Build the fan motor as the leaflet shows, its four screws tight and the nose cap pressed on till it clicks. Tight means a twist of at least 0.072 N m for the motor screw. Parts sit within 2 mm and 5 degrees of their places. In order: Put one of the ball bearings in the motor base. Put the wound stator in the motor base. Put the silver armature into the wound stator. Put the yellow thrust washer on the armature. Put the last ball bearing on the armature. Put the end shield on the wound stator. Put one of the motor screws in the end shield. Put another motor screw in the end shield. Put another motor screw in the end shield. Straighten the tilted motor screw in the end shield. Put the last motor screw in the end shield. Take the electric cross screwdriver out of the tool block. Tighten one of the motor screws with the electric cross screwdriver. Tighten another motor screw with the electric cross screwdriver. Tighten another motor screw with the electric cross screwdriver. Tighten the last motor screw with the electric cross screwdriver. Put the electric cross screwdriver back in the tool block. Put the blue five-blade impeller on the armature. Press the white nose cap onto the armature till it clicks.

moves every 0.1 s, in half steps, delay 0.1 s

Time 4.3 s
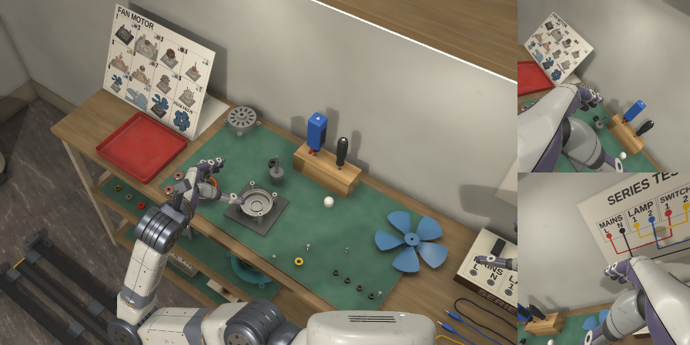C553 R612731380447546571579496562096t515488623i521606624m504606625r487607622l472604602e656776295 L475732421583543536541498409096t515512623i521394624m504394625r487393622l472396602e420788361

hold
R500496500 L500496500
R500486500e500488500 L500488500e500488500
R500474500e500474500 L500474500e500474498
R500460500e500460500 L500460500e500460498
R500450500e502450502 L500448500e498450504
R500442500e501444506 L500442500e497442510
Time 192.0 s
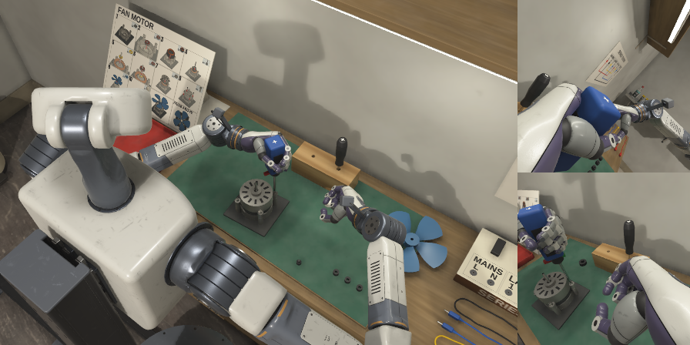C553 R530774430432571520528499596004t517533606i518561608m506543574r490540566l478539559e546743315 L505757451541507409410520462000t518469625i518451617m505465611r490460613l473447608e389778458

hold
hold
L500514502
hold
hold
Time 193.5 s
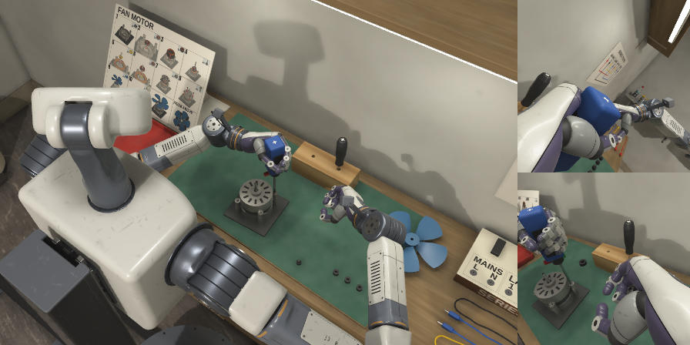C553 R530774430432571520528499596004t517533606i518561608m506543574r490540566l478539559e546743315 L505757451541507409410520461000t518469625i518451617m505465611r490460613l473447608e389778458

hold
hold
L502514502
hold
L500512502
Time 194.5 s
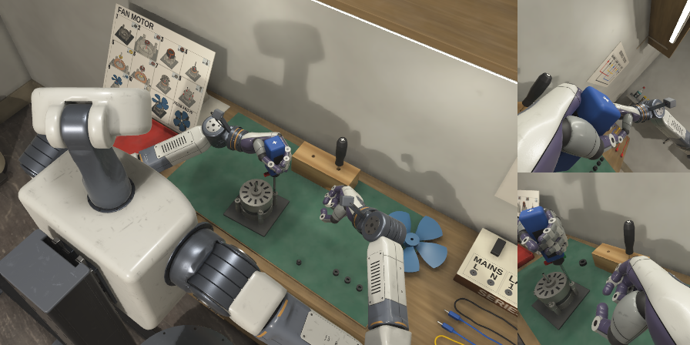C553 R530774430432571520528499596004t517533606i518561608m506543574r490540566l478539559e546743315 L506758451542507409411521460000t518468625i518451617m505465611r490460613l473447608e389778458

hold
hold
hold
L500512500498504502500
hold
hold
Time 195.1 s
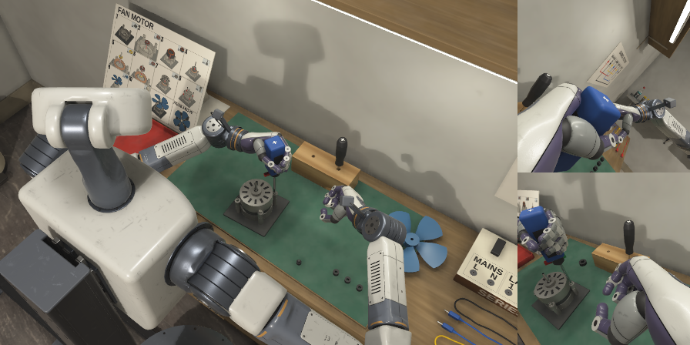C553 R530774430432571520528499596004t517533606i518561608m506543574r490540566l478539559e546743315 L506758451542507409410521461000t518468625i518451617m505465611r490460613l473447608e389778458

L500508500498500502500
L500504500498498502500
L500500502496496502500
L502500502498494502500
L502498502498494500500
L500498500500496500500
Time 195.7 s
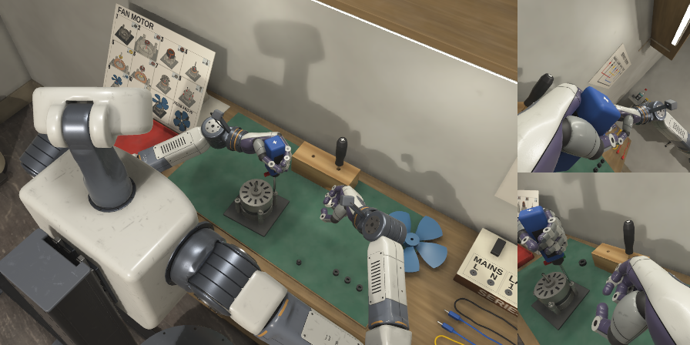C553 R530774430432571520528500596004t517533606i518561608m506543574r490540566l478539559e546743315 L506757451544506410412520458000t518468625i518451617m505465611r490460613l473447608e388778457

L500494500
L500488500
L500474498
L496462496500500502500
L486456477500502502500e482488519
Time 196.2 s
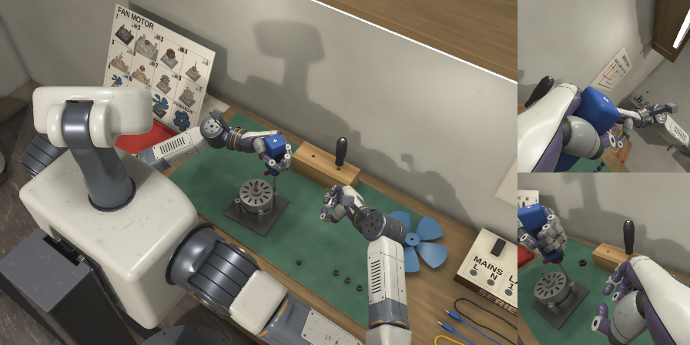C553 R530774430432571520528500596004t517533606i518561608m506543574r490540566l478539559e546743315 L506755451546506411412520456000t518468625i518451617m505465611r490460613l473447608e388778457

L471462458500506500500e471492512
L459478438500508500500e460500497
L457496434500508500500e457506484
L463504441e463506483
L474506456500504500500
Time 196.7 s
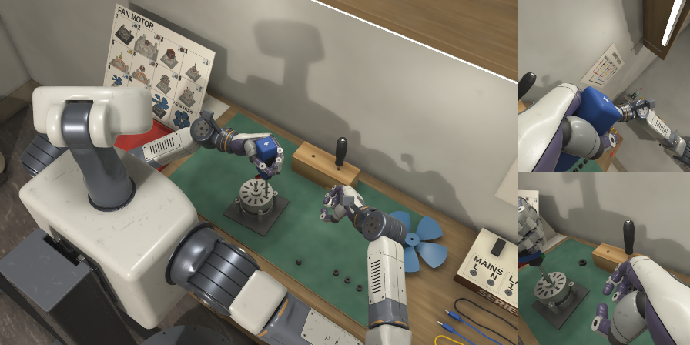C553 R530774430432571520528500596004t517533606i518561608m506543574r490540566l478539559e546742316 L499749441542506409410519460000t518468625i518451617m505465611r490460613l473447608e381777458

L484514475
L495522492
L500526500
L500522500
L500514500
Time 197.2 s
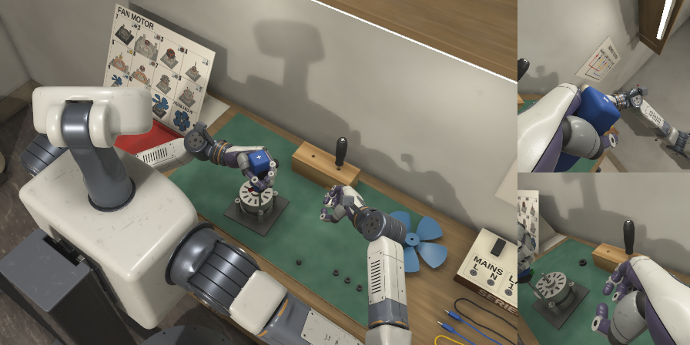C553 R530774430432571520528500596004t517533606i518561608m506543574r490540566l478539559e546742315 L496753435541505409410519461000t518468625i518451617m505465611r490460613l473447608e377779454

hold
L500500500502500500500
hold
hold
L500502504
L499504508
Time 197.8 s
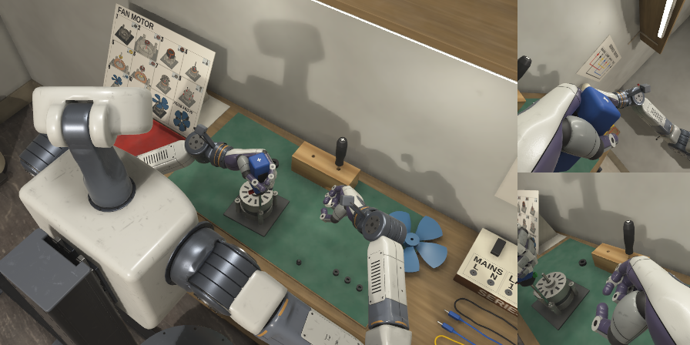C553 R530774430432571520528500596004t517533606i518561608m506543574r490540566l478539559e546742315 L496754435540505409410519461000t518468625i518451617m505465611r490460613l473447608e377779453

L500508506
L498510502
L498510500
L500510500
L500512500
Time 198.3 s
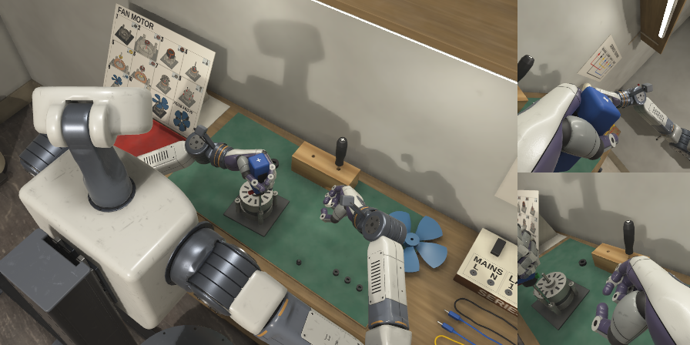C553 R530774430432571520528500596004t517533606i518561608m506543574r490540566l478539559e546742316 L496756436541505409410519461000t518468625i518451617m505465611r490460613l473447608e377780453

L500514500
hold
L500516502
hold
hold
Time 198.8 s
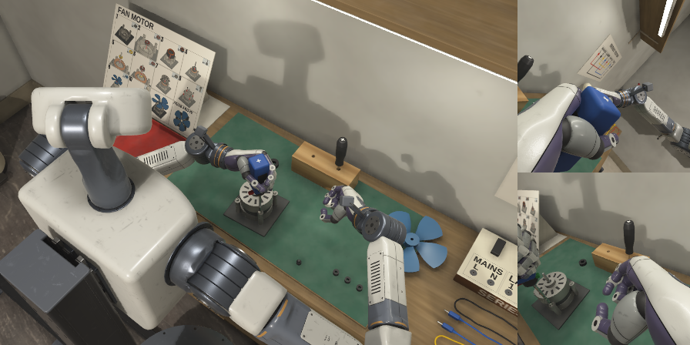C553 R530774430432571520528499596004t517533606i518561608m506543574r490540566l478539559e546742316 L496756435541506409410520461000t519468625i518451617m505465611r490460613l473447608e377780453

hold
hold
L500516502
hold
hold
